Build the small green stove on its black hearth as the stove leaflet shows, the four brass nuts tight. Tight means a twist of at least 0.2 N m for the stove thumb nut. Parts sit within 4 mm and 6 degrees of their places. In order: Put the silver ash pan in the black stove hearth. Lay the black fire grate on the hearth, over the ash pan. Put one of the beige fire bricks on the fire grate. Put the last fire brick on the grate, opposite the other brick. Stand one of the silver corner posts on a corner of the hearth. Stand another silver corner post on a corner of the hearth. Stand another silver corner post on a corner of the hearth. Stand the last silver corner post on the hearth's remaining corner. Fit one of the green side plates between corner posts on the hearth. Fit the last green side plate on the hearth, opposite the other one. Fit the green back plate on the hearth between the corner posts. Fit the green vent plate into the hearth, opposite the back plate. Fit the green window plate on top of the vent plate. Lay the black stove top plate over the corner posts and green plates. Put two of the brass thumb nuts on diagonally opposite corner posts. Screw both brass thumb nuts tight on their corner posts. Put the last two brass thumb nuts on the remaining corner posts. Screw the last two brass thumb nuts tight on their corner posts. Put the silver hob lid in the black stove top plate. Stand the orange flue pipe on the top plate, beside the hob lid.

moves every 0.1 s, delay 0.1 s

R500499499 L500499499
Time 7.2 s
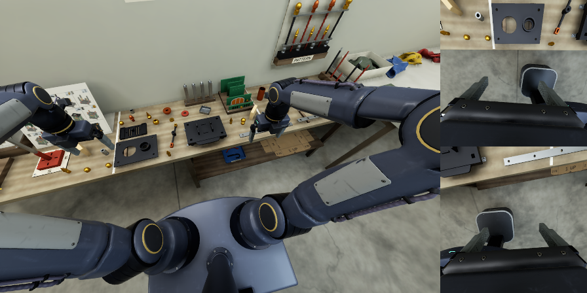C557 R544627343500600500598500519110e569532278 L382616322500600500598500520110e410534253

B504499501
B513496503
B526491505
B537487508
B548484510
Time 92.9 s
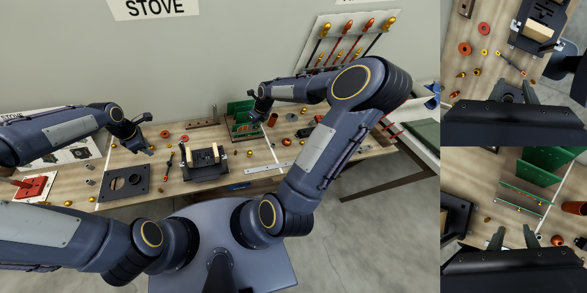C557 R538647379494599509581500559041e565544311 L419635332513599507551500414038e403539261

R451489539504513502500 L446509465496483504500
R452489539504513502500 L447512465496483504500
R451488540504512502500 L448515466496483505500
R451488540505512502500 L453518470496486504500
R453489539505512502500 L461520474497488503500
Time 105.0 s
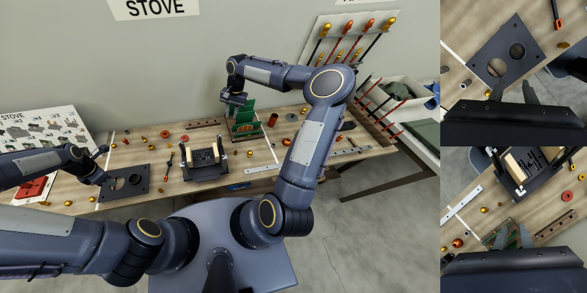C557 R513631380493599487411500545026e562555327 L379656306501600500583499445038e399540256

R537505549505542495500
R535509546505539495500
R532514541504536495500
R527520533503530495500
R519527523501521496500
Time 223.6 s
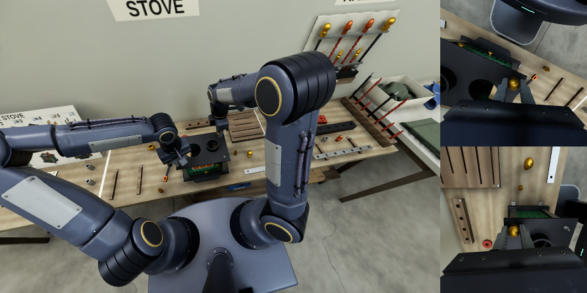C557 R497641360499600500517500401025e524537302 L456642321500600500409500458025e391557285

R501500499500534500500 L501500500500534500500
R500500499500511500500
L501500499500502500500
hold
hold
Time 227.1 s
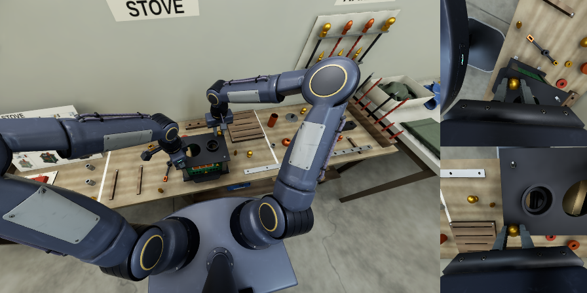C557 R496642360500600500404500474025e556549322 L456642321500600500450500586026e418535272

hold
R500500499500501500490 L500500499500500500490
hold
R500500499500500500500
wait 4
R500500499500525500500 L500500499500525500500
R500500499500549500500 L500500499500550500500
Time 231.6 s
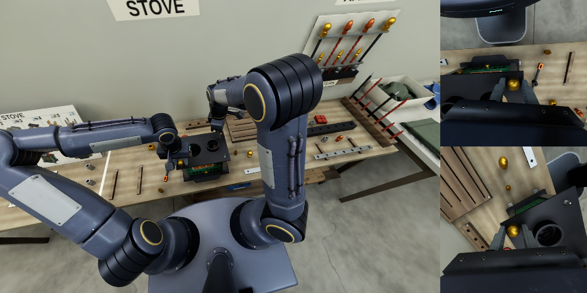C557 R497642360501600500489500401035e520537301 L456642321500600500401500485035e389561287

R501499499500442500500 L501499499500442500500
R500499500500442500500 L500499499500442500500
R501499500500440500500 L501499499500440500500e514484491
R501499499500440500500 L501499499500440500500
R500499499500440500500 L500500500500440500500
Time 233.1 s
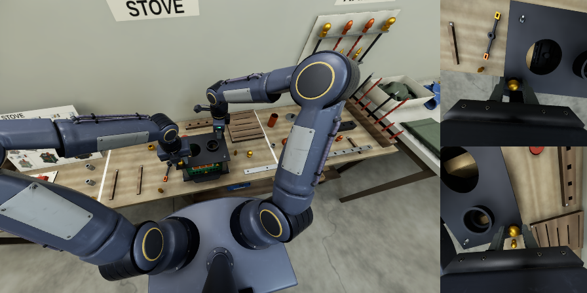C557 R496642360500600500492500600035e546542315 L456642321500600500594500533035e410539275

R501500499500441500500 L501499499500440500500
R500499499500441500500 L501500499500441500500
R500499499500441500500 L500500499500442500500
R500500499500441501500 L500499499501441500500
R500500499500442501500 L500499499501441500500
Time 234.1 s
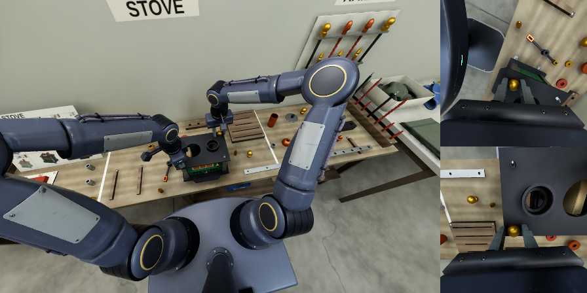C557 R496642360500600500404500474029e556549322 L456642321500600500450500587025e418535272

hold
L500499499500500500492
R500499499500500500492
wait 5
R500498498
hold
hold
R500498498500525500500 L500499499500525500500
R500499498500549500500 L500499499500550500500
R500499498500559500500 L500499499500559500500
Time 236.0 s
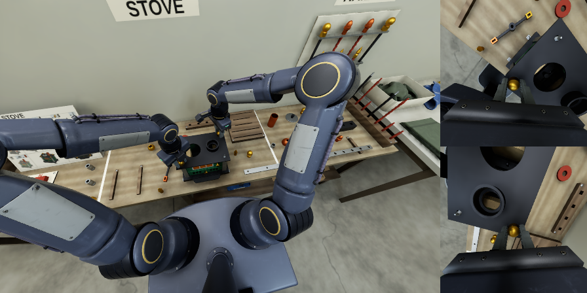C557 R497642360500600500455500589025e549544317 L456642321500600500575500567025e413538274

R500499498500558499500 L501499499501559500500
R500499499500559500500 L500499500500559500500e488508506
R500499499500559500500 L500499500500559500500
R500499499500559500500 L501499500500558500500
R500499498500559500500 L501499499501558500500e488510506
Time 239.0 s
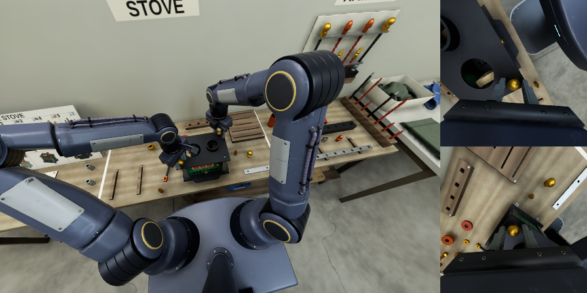C557 R496642360500600500584500446035e530537305 L456642321500600500469500405035e396550282

R500499500500441500500 L501500499500441500500
R500499499500441500500 L500499499500441500500
R501500499499441500500 L500499499500441500500e511490495
R501499499499442500500 L501499499500442500500
R500499499500441500500 L501500499500441500500
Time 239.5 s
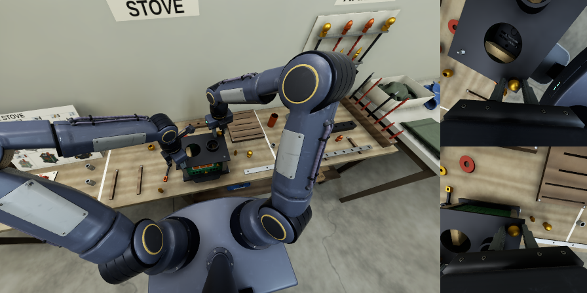C557 R497642360500600500586500551035e538539310 L456642321500600500572500430035e404544278

R500499499500441501500 L500499499500441500500
R500500499500442500500 L500499499500442500500
R500500499500441500500 L500499499500441500500e509495498
R500499499500442500500 L500500499500442500500
R501499499500442501500 L500500499500441500500
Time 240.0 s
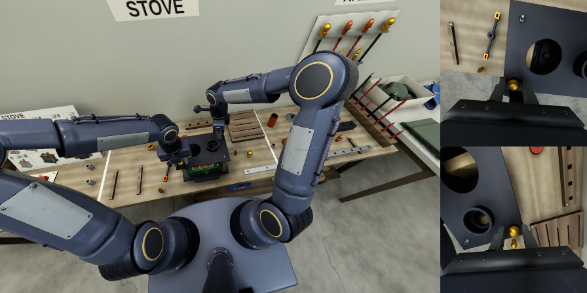C557 R496642360500600500482500598035e547543316 L455643321500600500590500543035e411539275

R501500499500440500500 L501499499500440500500
R501500499500441500500 L501499499500442500500
R500499499500442500500 L500499499500442500500
R500499499500441500500 L500499499500440500500e507497498
R500499499500441501500 L500499499500440500500
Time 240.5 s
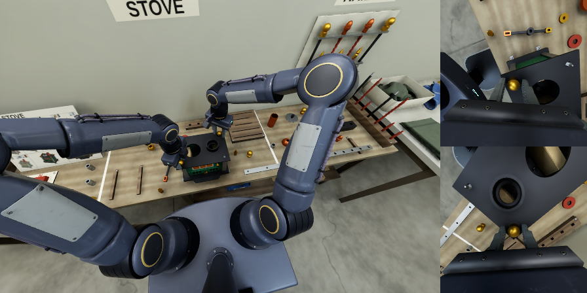C557 R496642360501600500407501538035e552546319 L456642321500600500512500599035e416536273

R500499500500444501484 L500500499500444500484
R500500499500466500500 L501500499500467500500
L500499499500489500500
hold
hold
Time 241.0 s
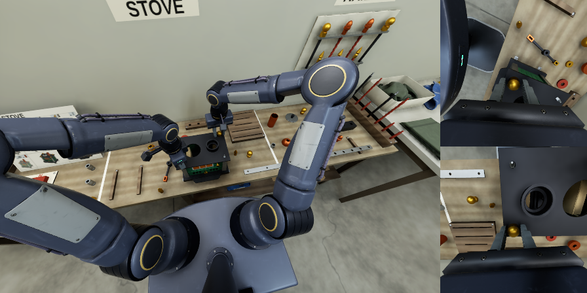C557 R496642360500600500403500474025e556549322 L456642321500600500450501586029e419535272

hold
hold
R500499499500500500492 L500500499501500500491
hold
hold
R500499499500524500500 L500500499500525501500
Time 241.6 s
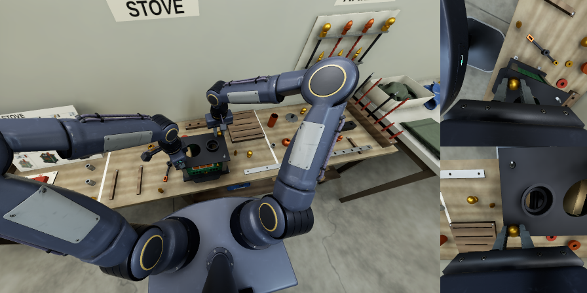C557 R496642360500600500403500474025e556549322 L456642321500600500450500587025e418535272

R500499499500549500500 L500500499500549501500
R500499499500559500500 L500500499500559500500
R500499499500558500500 L500500499500558500500e489507505
R500499499500560499500 L500500499500560500500
R500499499500560499500 L500500500500560500500
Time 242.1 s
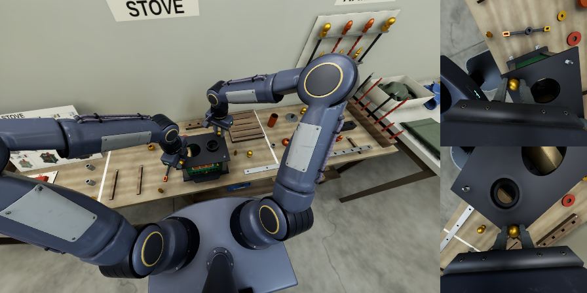C557 R496642360500600500420500560025e552546319 L456642321500600500537500593025e415536273

R500499499500560500500 L500500500500560500500
R500499499500560500500 L500500500500560500500
R500499499500558499500 L500500499500558500500e488508506
R500499498500559499500 L500500499500560500500
R500499498500558500500 L500500500500558500500
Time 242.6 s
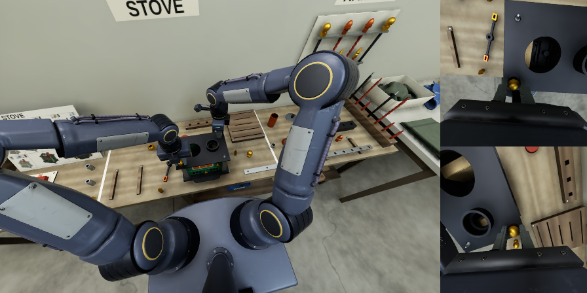C557 R496642360500600500519500598025e545542315 L455642321500600500600500507025e410539275

R500499498500560500500 L501500500500560500500
R500499499500560500500 L501500500500560500500
R500499499500559500500 L501500500500559500500e486511508
R500499498500559500500 L501500500500559500500
R500499498500558500500 L501500499500558500500
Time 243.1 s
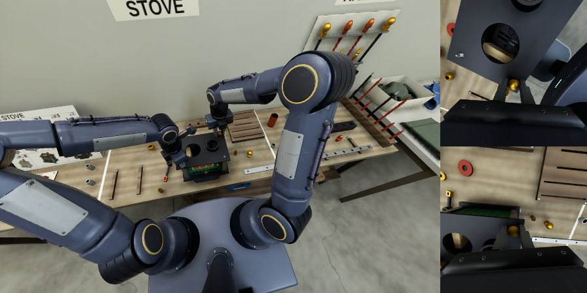C557 R497642360500600500597500526025e538539310 L456642321500600500550500414025e403544278

R500500498500560500500 L501500499500560500500e485514508
R500500498500560500500 L501500499500560499500
R500500499500559500500 L501500499500559499500
R500500499500560500500 L501500499500560500500e484518511
R500500498500559500500 L501500499500560500500
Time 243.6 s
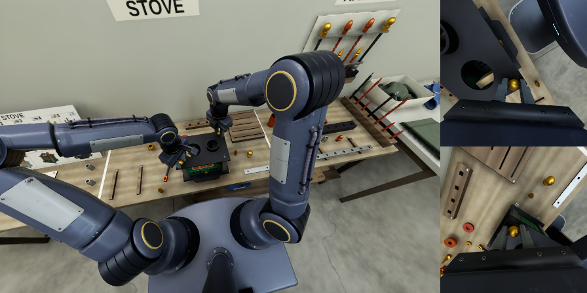C557 R497642360500600500566500425025e530537305 L456642321500600500445500417025e396551282

R500500498500559500500 L501500499500559500500
R500500498500559500500 L501500499500559500500
R500500499499555500510 L501500499500556500510e486523511
R500500499499535500500 L501500499500535500500
R500500499500513500500
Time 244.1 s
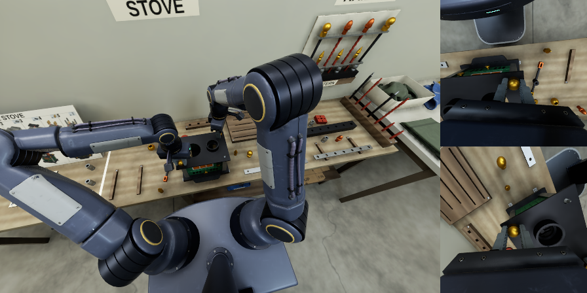C557 R497642360500600500469500405025e520537301 L456642321500600500400500506025e389561288

L501500499500502500500
R502500499500496500500 L500500499500496500500
R501499499500476500500 L500500500500476500500
R501499499500455500500 L501499499500455500500
R501499499500445500500 L501499499500446500500
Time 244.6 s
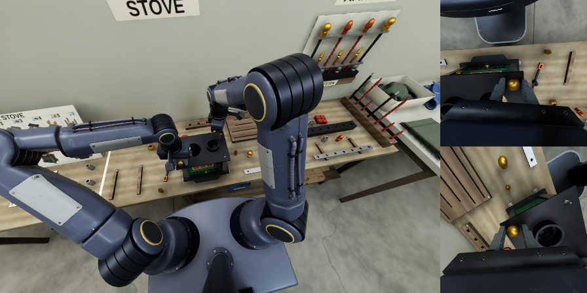C557 R496642360500600500487500401035e521537301 L456643321500600500401500487035e389561288

R501499499500443500500 L501499499500443500500e512482491
R500499499500444500500 L500499499500444500500
R500499500500443500500 L500499499500443500500
R501499499500444500500 L501499499500444500500e512486493
R501499499500444500500 L501500499500444500500
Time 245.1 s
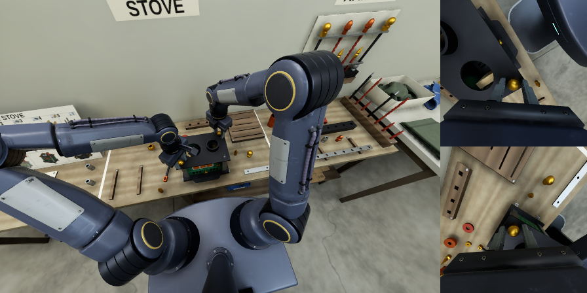C557 R496642360500600500580500441035e530537306 L456642321500600500463500407035e396551282

R500500499500444500500 L500500499500444500500
R500500499500444500500 L500499499500444500500
R501499499500444500500 L501499499500444500500e511490495
R501499499500444500500 L501499499500443500500
R500500499499444500500 L500500499500444500500
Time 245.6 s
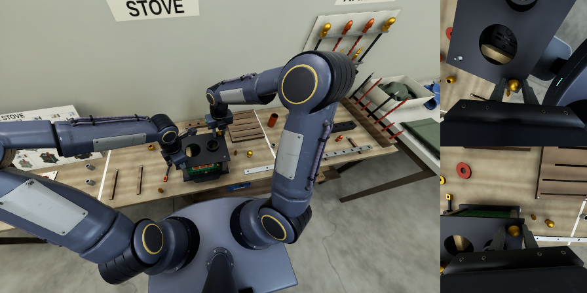C557 R496642360500600500591500541035e538539310 L456643321500600500563500423035e403544279

R500500499499444500500 L500499499500444500500
R501499500500443500500 L500499499500443500500
R501499499500445500500 L500499500500444500500e509495498
R500499499500444500500 L501500499500444500500
R500500500500443501500 L501500499500444500500
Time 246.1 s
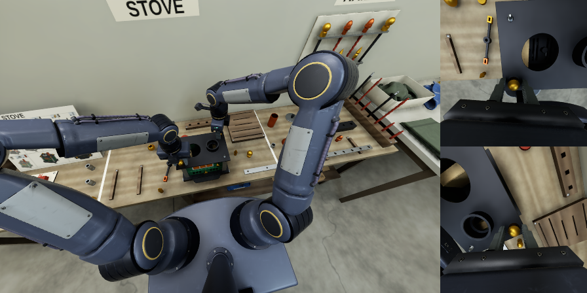C557 R496642360501600500509500600035e545542314 L455643321500600500598500518035e409540276

R500500499500444501500 L500499499500445500500
R500499498500445500500 L500499499500444500500
R500499499500445500500 L500499499500444500500e507497498
R500500500500444500500 L500500499500444500500
R501500499500443500500 L500500500500444500500
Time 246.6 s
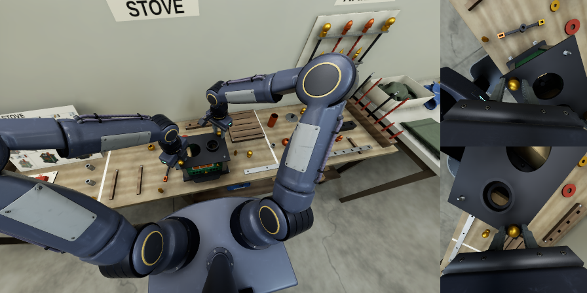C557 R496642360500600500412501547035e552546320 L455643321500600500522500597035e415536273

R501499499500448501465 L501499499500448500465
R500499499500468500500 L501499499500468501500
R500499499500489500500 L500499499500489500500
hold
hold
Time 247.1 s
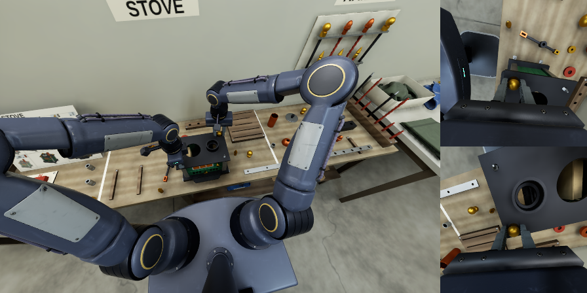C557 R496642360500600499400500499026e555548321 L456643321500600500473501596025e418535273

hold
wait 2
R500500499501502500500 L500500499500502501500
R500500499501508500500 L500500499500508501500
R500500499500528500500 L500500499500528500500
R500500499500548500500 L500500499500547500500
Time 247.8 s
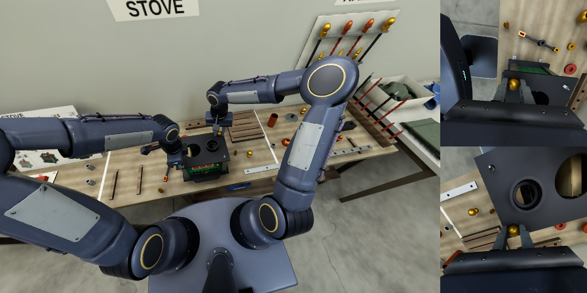C557 R496642360500600500400500509025e554548321 L456643321500600500483500599025e418535273

R500500499500557500500 L500500499500557500500e488506504
R500500499500558500500 L500500500500558500500
R500500499500559500500 L500500500500559500500
R500500499500558500500 L500500500500558500500
R500500499500558500500 L500500500500558500500
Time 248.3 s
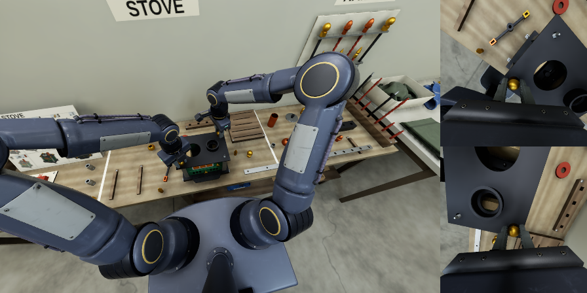C557 R496642360500600500460500592025e549544317 L456642321500600500578500563025e413538275

R500500498500558500500 L500500500500558500500
R500500498500558500500 L500500500500558500500e487508506
R500500498500557500500 L501500500500558500500
R500500499500559500500 L501500500500559500500
R500500499500558500500 L501500500500558500500
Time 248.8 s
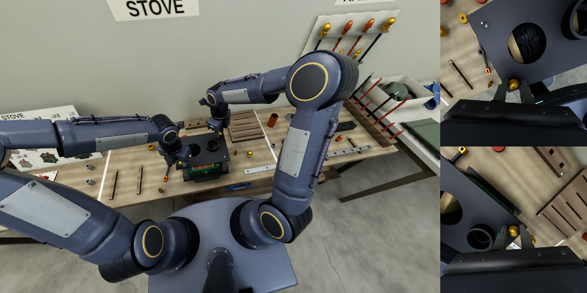C557 R497642360500600500564500577025e543541313 L456643321500600500591500458025e407541277

R500500498500557500500 L501500500500558500500e486511507
R500500498500558500500 L501500500500559500500
R500500498499558500500 L501500500500557500500
R500500498499558500500 L501500500500557500500e485514509
R500500499500559500500 L501500499500559499500
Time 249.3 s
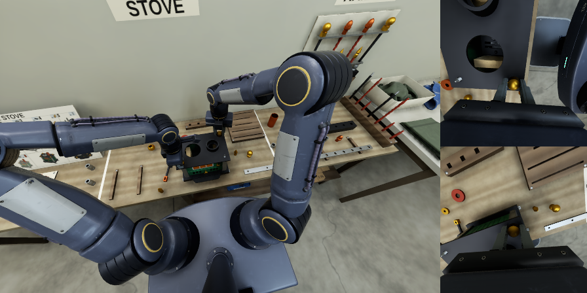C557 R497642360500600500598500478025e535538308 L455643321499600500505500400025e401546280

R500500499500557499500 L501500499500558499500
R500500498500558500500 L501500499500559500500
R500500499500554500500 L501500499500554500500e487518511
R500500499500533500500 L501500499500534500500
R500500499500513500500
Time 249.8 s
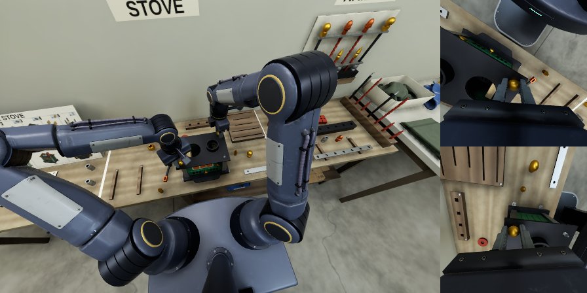C557 R496643360500600500533500405025e527537304 L456643321500600500417500444026e393555284

hold
hold
R501500499500507500500 L501500499500507500500
R501500499500514500500 L501500499500515500500
R501500499500518500500 L500500499500518500500
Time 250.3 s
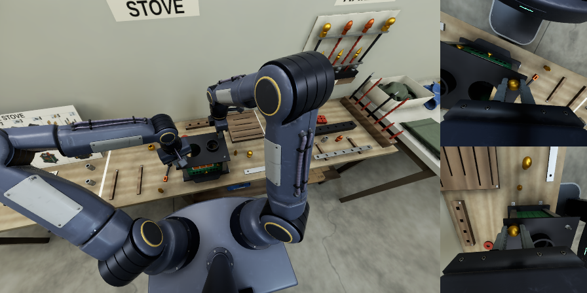C557 R496643360500600500518500402026e525537303 L456643321500600500410500457026e392557286

R501500499500517500500 L500500499500517500500
R501500499500510499500 L501500499500511500500
hold
R500500499500501500500
hold
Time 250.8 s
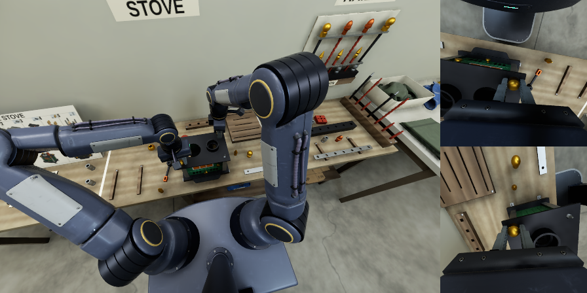C557 R497643360501600500503500400025e523537302 L456643321500600500404500472025e391559287

L500500499500501500500
L500500499500507500500
L501500499500514500500
L501499499501517500500
L500499500501516500500e495509504
L500499500500510500500
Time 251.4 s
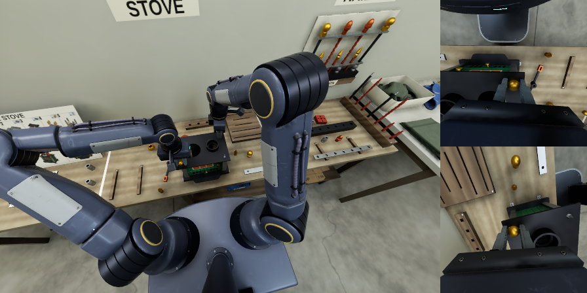C557 R497643360500600500503500400025e523537302 L456643321500600500400500491025e390560287

L501500500500504500500
hold
hold
R500500499500500500511 L500500499500501500511
hold
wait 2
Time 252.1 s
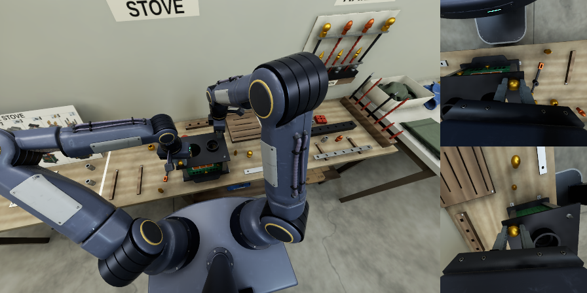C557 R496643360501600500503500400030e523537302 L456643321500600500400500497025e388562288

L501499499
R501499499 L501499499
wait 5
R501500499
hold
hold
hold
R501491500 L501491499
R501482500 L501482499
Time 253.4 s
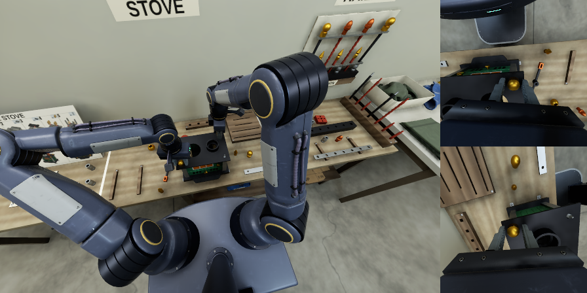C557 R497643360501600500503500400036e523537302 L456643321500600500400500498036e389562288

R501472499 L501473499
R501467499 L501468499
R500473499 L500473499
R500483499 L500482499
R500492499 L500492500
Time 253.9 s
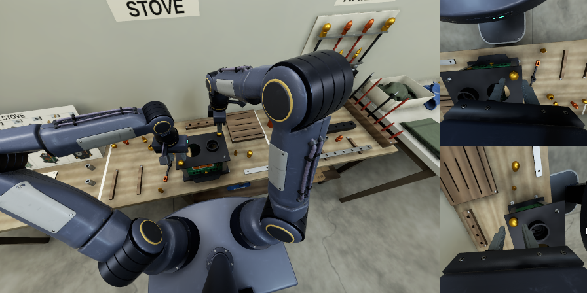C557 R497630360500600500503500400036e527534298 L456630321500600500400500498036e390556282

R501497499 L501497500
hold
hold
hold
B500505500
B500515500
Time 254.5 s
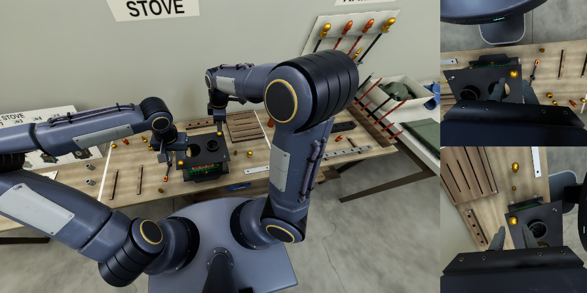C557 R497628360501600500502500400036e528534297 L456628321500600500400500498036e390556281

B500526500
B500535501
B499544501
B499552501
B499557501
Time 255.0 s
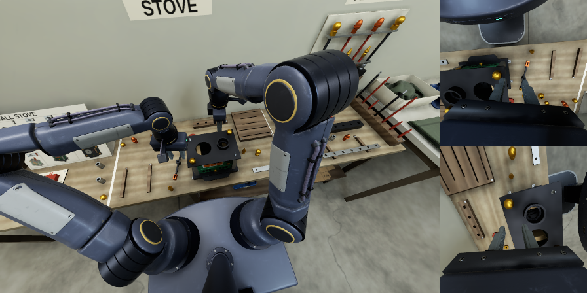C557 R496628360500600500503500400036e527534297 L455628321500600500400500498036e389556281

B500562501
B500566501
B499566502
B499568502
B499565501
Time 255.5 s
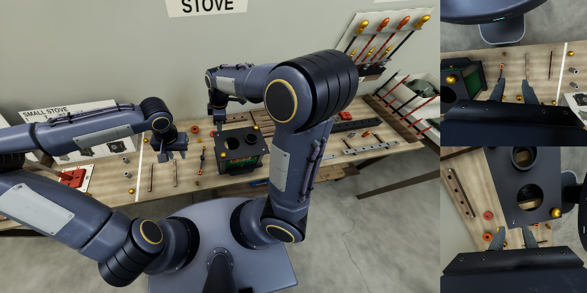C557 R497628360500600500503500400036e527534297 L456628321500600500400500498036e390556281

B500561501
B500556501
B499550501
B499542501
B500534501
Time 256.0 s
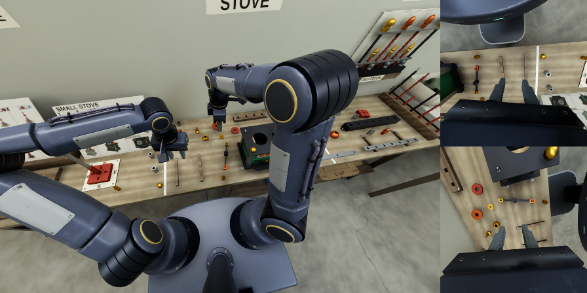C557 R497628360501600500503500400036e526534296 L456628321500600500400500498036e388556281

B500524500
B500514500
hold
hold
L501500502500496500510 B500500500
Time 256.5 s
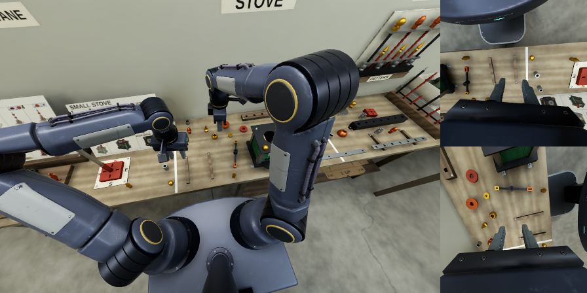C557 R497628360501600500502500400036e528534297 L456628321500600500400500498036e391556282

L498501504500490500500
L496503508499481500500
L495504513498472500500
L495505517498464499500
L494506519499459499500
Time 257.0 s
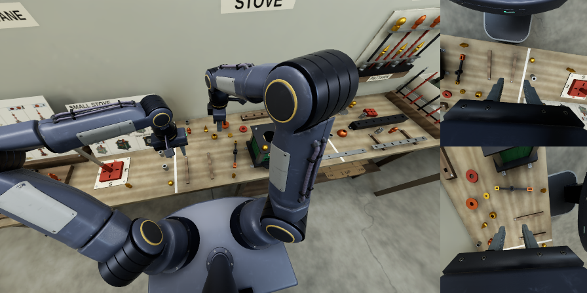C557 R497628360501600500503500400036e528534297 L454629325501600498404500471046e392555282

L493507521499458499500e504500506
L493507521498457499500e503502507
L493507521499457498500e504501507
L494506521500458498500e504499505
L494506522500457498500e505499505
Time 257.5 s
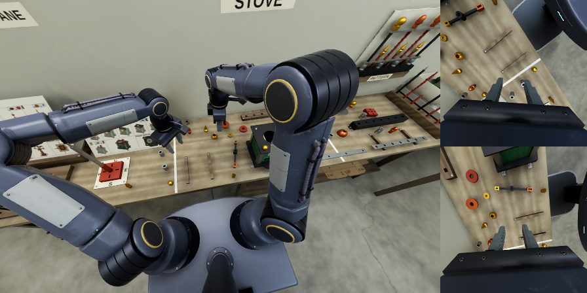C557 R497628360501600500503500400036e528534297 L450633336505600497454500411046e394554285

L493506522500457498500e505500505
L493506521500458498500
L493506521501458498500
L493507522501457498500
L493506523502456498500
